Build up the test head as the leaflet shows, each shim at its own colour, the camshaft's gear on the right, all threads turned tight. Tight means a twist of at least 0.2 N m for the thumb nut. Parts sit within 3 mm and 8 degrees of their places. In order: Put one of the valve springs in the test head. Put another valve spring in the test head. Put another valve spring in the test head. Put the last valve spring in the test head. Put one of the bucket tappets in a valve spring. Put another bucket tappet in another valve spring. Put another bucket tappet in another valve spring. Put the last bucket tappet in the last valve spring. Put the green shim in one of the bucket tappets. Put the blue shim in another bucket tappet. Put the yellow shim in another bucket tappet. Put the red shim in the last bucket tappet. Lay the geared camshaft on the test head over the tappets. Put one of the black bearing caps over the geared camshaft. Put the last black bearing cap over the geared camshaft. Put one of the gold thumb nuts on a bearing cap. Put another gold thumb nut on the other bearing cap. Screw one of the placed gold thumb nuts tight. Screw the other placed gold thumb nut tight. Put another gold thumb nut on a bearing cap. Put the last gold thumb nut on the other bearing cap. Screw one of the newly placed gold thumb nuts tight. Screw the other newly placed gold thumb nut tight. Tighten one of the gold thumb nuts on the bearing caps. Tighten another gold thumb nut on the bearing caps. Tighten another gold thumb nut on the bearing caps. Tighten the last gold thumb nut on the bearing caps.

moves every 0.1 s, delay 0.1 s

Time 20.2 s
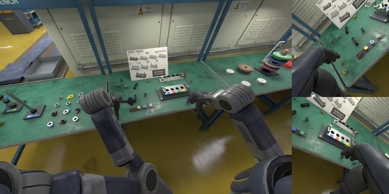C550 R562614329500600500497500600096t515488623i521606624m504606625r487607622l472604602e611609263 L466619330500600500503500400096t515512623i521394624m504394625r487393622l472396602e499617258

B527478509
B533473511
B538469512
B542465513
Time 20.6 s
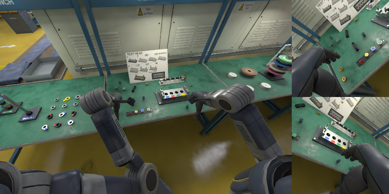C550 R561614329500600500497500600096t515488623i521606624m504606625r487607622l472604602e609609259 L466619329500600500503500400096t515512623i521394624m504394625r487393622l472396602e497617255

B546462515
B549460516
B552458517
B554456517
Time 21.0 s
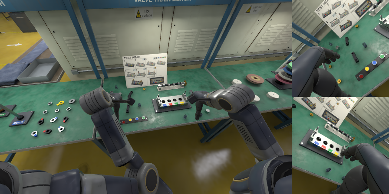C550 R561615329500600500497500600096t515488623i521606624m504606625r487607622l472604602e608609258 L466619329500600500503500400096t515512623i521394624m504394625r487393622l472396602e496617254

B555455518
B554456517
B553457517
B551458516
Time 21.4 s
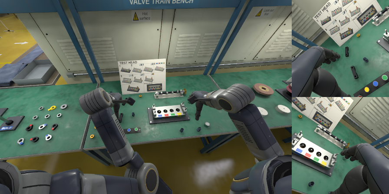C550 R561615329500600500497500600096t515488623i521606624m504606625r487607622l472604602e607609257 L466619329500600500503500400096t515512623i521394624m504394625r487393622l472396602e495617253

B548460516
B545463515
B541467513
R498499498 B536471512
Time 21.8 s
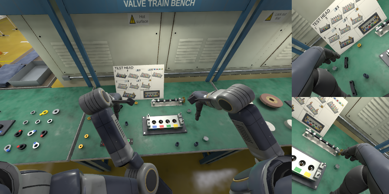C550 R561615329500600500497500600096t515488623i521606624m504606625r487607622l472604602e608609258 L466619329500600500503500400096t515512623i521394624m504394625r487393622l472396602e496617254

B530475510
B524479508
B518485506
B512491504
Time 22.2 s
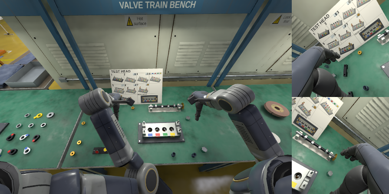C550 R561615328500600500497500600096t515488623i521606624m504606625r487607622l472604602e609609260 L465619328500600500503500400096t515512623i521394624m504394625r487393622l472396602e497617255

B505496501
hold
hold
hold
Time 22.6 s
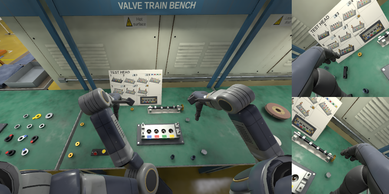C550 R561614328500600500497500600096t515488623i521606624m504606625r487607622l472604602e610609261 L466619328500600500503500400096t515512623i521394624m504394625r487393622l472396602e498617256

hold
hold
hold
hold
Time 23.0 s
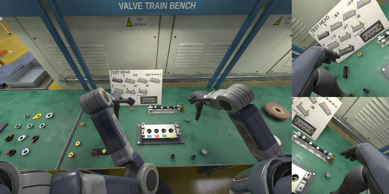C550 R561615329500600500497500600096t515488623i521606624m504606625r487607622l472604602e610609261 L466619329500600500503500400096t515512623i521394624m504394625r487393622l472396602e498617256

hold
hold
R499504499e500504500 L499504499e500504501
R499512500e500512500 L499512499e500512501
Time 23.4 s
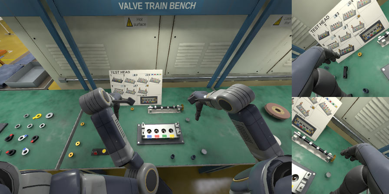C550 R561615329500600500497500600096t515488623i521606624m504606625r487607622l472604602e610609261 L466619329500600500503500400096t515512623i521394624m504394625r487393622l472396602e498617257

R499519499e499520500 L499520499e500519500
R499523499e499523499 L499523499e499522499
R499522499e500522499 L499522499e499522500
R499516498e501518503 L499517499e502518503
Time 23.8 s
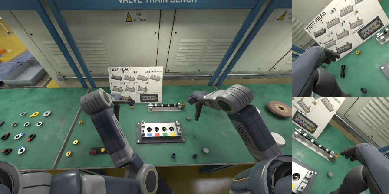C550 R561616329500600500497500600096t515488623i521606624m504606625r487607622l472604602e609609261 L466620329500600500503500400096t515512623i521394624m504394625r487393622l472396602e497616256

R499508498e501510503 L499509499e502510503
hold
hold
hold
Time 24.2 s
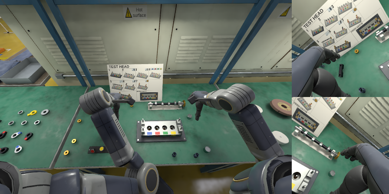C550 R561615329500600500497500600096t515488623i521606624m504606625r487607622l472604602e610609261 L466619329500600500503500400096t515512623i521394624m504394625r487393622l472396602e498617256

hold
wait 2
Li501500500r500513502l500503502
Li502500500m501500500r501546492l502524507
Li502500500m502500500r502560468l506556494
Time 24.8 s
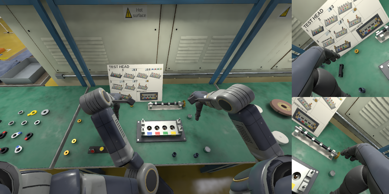C550 R561615329500600500497500600096t515488623i521606624m504606625r487607622l472604602e610609261 L466619329500600500503500400096t515512623i522395624m504394625r488403623l472398604e498617256

Lr502547450l507560465
Lr502519457l504536454
Lr501504477l501507468
Ll500499487
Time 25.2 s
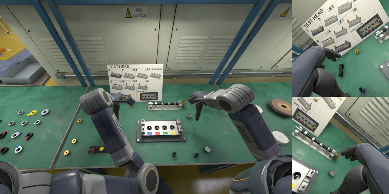C550 R561615329500600500497500600096t515488623i521606624m504606625r487607622l472604602e610609261 L466619329500600500503500400096t515512623i523394624m506394625r490460571l478463568e498617256

Ll500499496
Lr500500498l501500498
L499502498l501500498
L500505498e494507496
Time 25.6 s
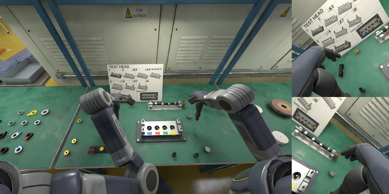C550 R561615329500600500497500600096t515488623i521606624m504606625r487607622l472604602e610609261 L466619329500600500503500400096t515512623i523394624m506394625r490460567l478461561e498617256

L500508497l500500499e489511493
R499499499 L500511496e486514490
L499514495500500501500e482516487
L499516494e477519485
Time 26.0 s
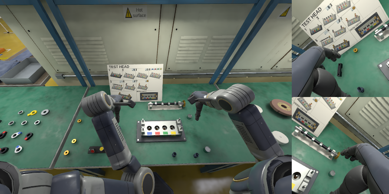C550 R561615329500600500497500600096t515488623i521606624m504606625r487607622l472604602e610609261 L466623328500600500503500400096t515512623i523394624m506394625r490460566l479461560e492623252

L498517494e472520483
L497518493e467520482
L495519492500499500500e463519482
L494519492e460517482
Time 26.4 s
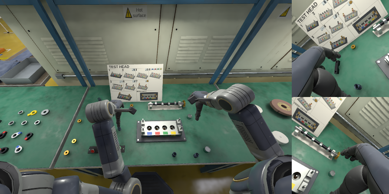C550 R561615329500600500497500600096t515488623i521606624m504606625r487607622l472604602e610609261 L466631325498600500503500400096t515512623i523394624m506394625r490460566l479461560e477632244

L492518492e456515484
L491516492e453512485
L490514493e452509488
L489512493e452505490
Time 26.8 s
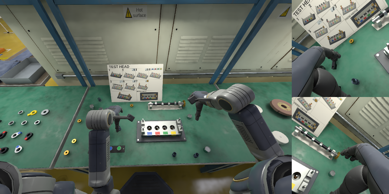C550 R561615329500600500497500600096t515488623i521606624m504606625r487607622l472604602e610609261 L463638323498600500504500400096t515512623i523394624m506394625r490460566l479461560e457637237

L488511494e453501491
L489508495500500499500e454498494
L490505496501500499500e457496497
L489504496e461494498
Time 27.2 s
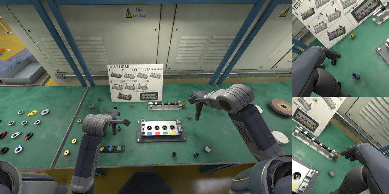C550 R561615329500600500497500600096t515488623i521606624m504606625r487607622l472604602e610609261 L459642321499600500503500400096t515512623i523394624m506394625r490460566l479461560e442637235

L490502496e466492500
L492500497e471491502
L494500498500500499500e476492502
L495500499e481493502
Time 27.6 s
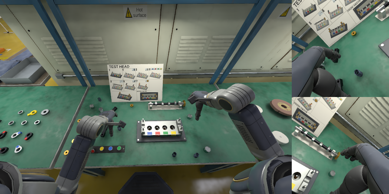C550 R561614329500600500497500600096t515488623i521606624m504606625r487607622l472604602e610609261 L455643320499600500504500400096t515512623i523394624m506394625r490460566l479461560e426634234

L496499499e487495502
Le493497502
hold
L499500498
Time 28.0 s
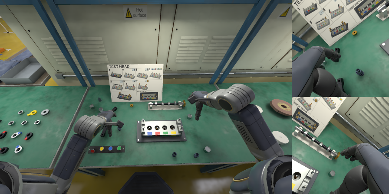C550 R561615329500600500497500600096t515488623i521606624m504606625r487607622l472604602e610609261 L454643320500600500504500400096t515512623i523394624m506394625r490460566l479461560e420631235

hold
hold
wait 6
Ri501500500r500492501l500499501
Ri502500500m501500500r500462496l502480507
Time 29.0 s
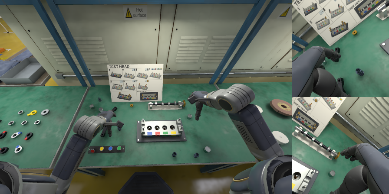C550 R561615329500600500497500600096t515488623i521606624m504606625r487605622l472604602e610609261 L453643319500600500504500400096t515512623i523394624m506394625r490460566l479461560e419631235

Rm502500500r502438471l505448498
Rm502500500r503448450l507438471
Ri501500500r503476452l505461452
Rl502488464
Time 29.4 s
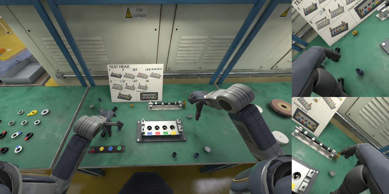C550 R561615329500600500497500600096t515488623i523606624m506606625r490541582l478541588e610609261 L453643319500600500504500400096t515512623i523394624m506394625r490460566l479461560e419631235

Rl500501484
hold
R501503497500496500500t500508501i500489501m500492500r500500499l500501497 L500506501500496500500t500492501i500511501m500508500
R502508492500489500500t500512501i500485501m500488500 L502517505500491500500t500488501i500515501m500512500
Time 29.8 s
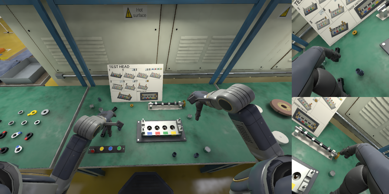C550 R561615329500600500495500600096t515490624i524602625m506604625r490540567l478539561e610610260 L453644320500600500506500400096t515510624i523398625m506396625r490460566l479461560e420631234

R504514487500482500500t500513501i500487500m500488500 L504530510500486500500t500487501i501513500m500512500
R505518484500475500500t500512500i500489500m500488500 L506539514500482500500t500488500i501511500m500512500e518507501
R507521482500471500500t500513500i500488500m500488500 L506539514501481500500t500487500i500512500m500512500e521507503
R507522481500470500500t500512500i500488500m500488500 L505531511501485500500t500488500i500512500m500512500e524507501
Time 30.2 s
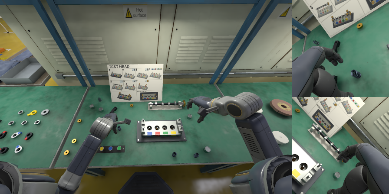C550 R564623323500600499461501592064t515507624i524584626m506587625r490540566l478539560e608615245 L455660325500600500530500405064t515493624i524416625m506413625r490460566l479461560e427634235

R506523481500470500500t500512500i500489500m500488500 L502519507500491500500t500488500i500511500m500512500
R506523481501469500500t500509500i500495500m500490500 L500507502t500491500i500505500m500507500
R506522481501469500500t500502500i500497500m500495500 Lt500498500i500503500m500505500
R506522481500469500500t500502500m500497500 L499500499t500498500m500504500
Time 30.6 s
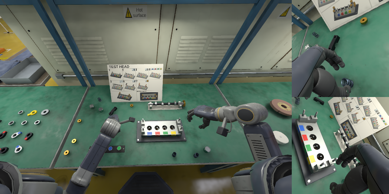C550 R566633315500600500425500566041t515518624i524574625m506575625r490540566l478539560e605617234 L456664327500600500538500407042t515482624i524426625m506424625r490460566l479461560e432635235

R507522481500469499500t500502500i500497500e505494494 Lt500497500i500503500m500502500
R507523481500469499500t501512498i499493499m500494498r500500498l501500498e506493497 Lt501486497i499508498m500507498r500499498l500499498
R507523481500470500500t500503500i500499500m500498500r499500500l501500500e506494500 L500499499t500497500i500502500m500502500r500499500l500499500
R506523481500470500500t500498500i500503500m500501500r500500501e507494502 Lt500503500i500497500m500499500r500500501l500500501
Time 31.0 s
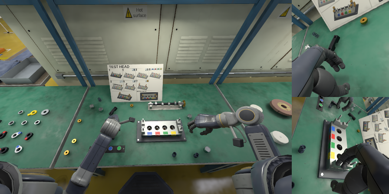C550 R570643307500600500403500525030t516525624i523569625m506570624r490540565l479539559e607614232 L456665327500600500538500407028t516474623i523432624m506430624r490460565l479460559e432635235

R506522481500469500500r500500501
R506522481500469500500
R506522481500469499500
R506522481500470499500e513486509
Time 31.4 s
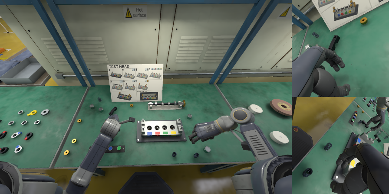C550 R573653299500600500402500479038t515520624i523574625m506573625r490540566l479539560e610612234 L456664327500600500538500407038t515480624i524427625m506427625r490460566l478461560e432635235

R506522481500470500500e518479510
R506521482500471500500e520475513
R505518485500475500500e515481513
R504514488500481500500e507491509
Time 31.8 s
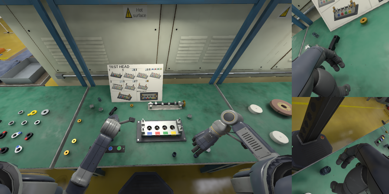C550 R575662292500600500417500444038t515520624i523574625m506573625r490540566l479539560e616605238 L456665327500600500538500407038t515480624i524427625m506427625r490460566l478461560e432635235

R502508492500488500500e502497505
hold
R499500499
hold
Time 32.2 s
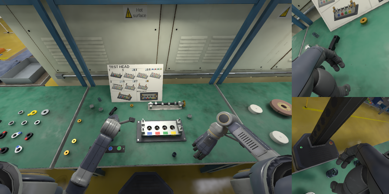C550 R576665290500600500426500433038t515520624i523574625m506573625r490540566l479539560e618602241 L456665327500600500538500407038t515480624i524427625m506427625r490460566l478461560e432635235

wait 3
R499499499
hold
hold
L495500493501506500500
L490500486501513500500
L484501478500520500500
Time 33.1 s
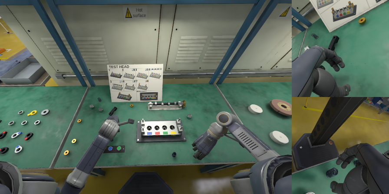C550 R576665290500600500426500433038t515520624i523574625m506573625r490540566l479539560e617602240 L455665326500600501532501405038t515480624i524427625m506427625r490460566l478461560e428634234

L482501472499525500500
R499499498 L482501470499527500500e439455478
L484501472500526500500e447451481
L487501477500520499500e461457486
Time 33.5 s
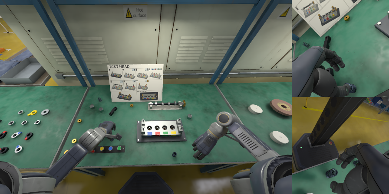C550 R576665290500600500426500433038t515520624i523574625m506573625r490540566l479539560e618602241 L448665314499600500496500400038t515480624i524427625m506427625r490460566l478461560e402619226

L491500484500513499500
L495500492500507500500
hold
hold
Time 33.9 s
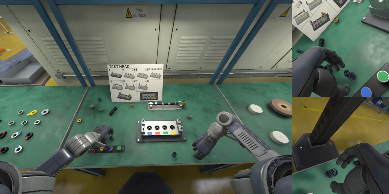C550 R576664290500600500426500433038t515520624i523574625m506573625r490540566l479539560e618602241 L445665309500600500478500402038t515480624i524427625m506427625r490460566l478461560e391605222

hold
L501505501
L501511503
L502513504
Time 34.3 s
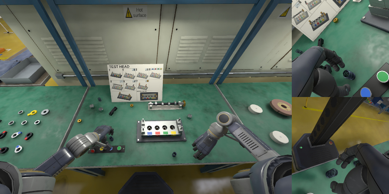C550 R576664290500600500426500433038t515520624i523574625m506573625r490540566l479539560e618602241 L445667309500600500478500402038t515480624i524427625m506427625r490460566l478461560e391606222

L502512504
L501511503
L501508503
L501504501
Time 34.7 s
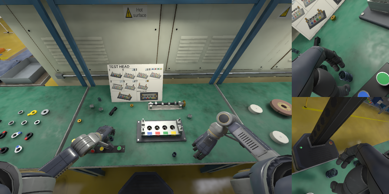C550 R576664290500600500426500433038t515520624i523574625m506573625r490540566l479539560e618602241 L446673312500600500478500402038t515480624i524427625m506427625r490460566l478461560e393609224

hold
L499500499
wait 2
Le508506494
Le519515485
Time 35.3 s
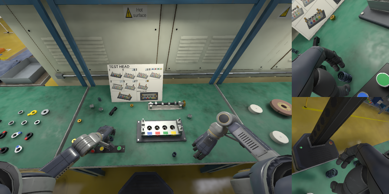C550 R576664290500600500426500433038t515520624i523574625m506573625r490540566l479539560e618602241 L446673312500600500478500402038t515480624i524427625m506427625r490460566l478461560e394611223

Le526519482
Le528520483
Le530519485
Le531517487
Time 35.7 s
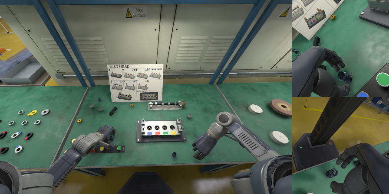C550 R576665290500600500426500433038t515520624i523574625m506573625r490540566l479539560e618602241 L446673312500600500479500402038t515480624i524427625m506427625r490460566l478461560e403617217

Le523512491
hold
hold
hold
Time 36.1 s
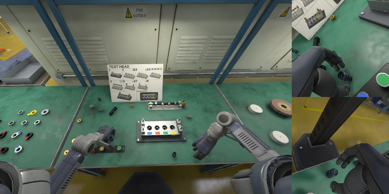C550 R576664290500600500426500433038t515520624i523574625m506573625r490540566l479539560e618602241 L446673312500600500478500402038t515480624i524427625m506427625r490460566l478461560e412622213

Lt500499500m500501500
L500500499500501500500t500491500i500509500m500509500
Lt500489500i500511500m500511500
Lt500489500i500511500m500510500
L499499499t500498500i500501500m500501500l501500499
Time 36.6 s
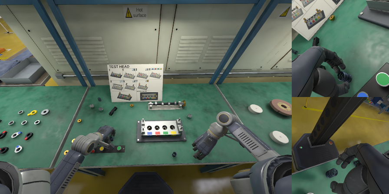C550 R576664290500600500426500433038t515520624i523574625m506573625r490540566l479539560e618602241 L446673312500600500477500403021t515471624i524436625m506436625r490460566l478461560e412622213

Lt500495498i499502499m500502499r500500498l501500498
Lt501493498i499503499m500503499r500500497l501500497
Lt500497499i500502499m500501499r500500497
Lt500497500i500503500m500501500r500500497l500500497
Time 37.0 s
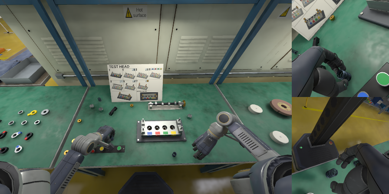C550 R576664290500600500426500433038t515520624i523574625m506573625r490540566l479539560e618602241 L446673312500600500477500403016t515468623i523436625m506438624r490460564l479461558e412622213

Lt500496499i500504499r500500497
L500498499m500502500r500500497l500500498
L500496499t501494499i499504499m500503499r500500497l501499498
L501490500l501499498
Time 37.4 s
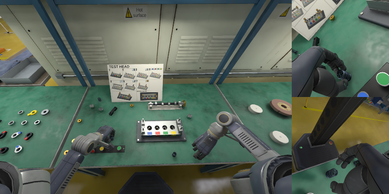C550 R576664290500600500426500433038t515520624i523574625m506573625r490540566l479539560e618602241 L446673312500600500477500403015t515468624i524437625m506439625r490460561l479461555e412622213

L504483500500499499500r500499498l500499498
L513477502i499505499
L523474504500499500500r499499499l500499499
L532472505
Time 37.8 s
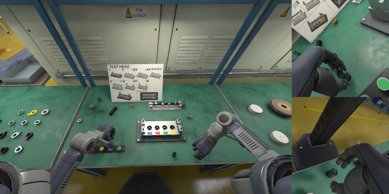C550 R576664290500600500426500433038t515520624i523574625m506573625r490540566l479539560e618602241 L449666312501600500478500402015t515468624i523437625m506439624r491460558l479459553e414623215

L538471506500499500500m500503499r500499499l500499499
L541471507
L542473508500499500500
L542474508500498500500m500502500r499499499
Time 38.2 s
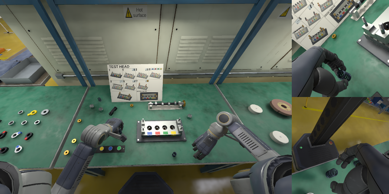C550 R576664290500600500426500433038t515520624i523574625m506573625r490540566l479539560e618602241 L464654316500600500480500402015t515468624i523437625m506440624r490459557l478458552e426632225

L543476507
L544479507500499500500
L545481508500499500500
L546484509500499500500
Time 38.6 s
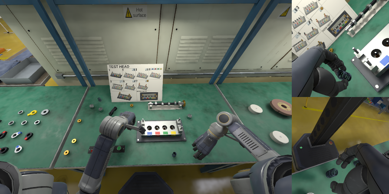C550 R576664290500600500426500433038t515520624i523574625m506573625r490540566l479539560e618602240 L485643320500600500482500402015t515468624i523437625m506440625r490458556l478458552e456637239

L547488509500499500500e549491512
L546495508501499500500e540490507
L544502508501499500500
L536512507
